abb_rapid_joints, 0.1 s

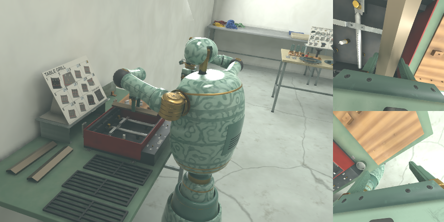R joints 124 81 -106 119 137 -118 78, 390 -395 240, 1 0 -100, -1 -100 0, 110. L joints 107 2 -108 75 130 -90 114, 506 -26 147, 0 1 -100, 30 -95 -1, 56. Torso joints 308. Base. Camera -605 1253 925, 52 -75 -42, -79 -60 10
T_ROB_R: MoveAbsJ [124.5,81.2,-106.3,119.0,137.5,-118.3,77.9], vmax, fine, tool0;
T_ROB_R: g_MoveTo 110.0;
T_ROB_L: MoveAbsJ [106.9,2.0,-108.4,75.0,129.8,-90.2,114.2], vmax, fine, tool0;
T_ROB_L: g_MoveTo 55.6;
Set_torso [307.5];
Set_base [0.0,0.0,0.0];

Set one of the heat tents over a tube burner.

T_ROB_L: MoveAbsJ [105.4,-0.4,-109.0,71.8,128.5,-88.9,115.2], vmax, fine, tool0;
T_ROB_L: g_MoveTo 45.5;
Set_base [-0.1,0.1,0.0];
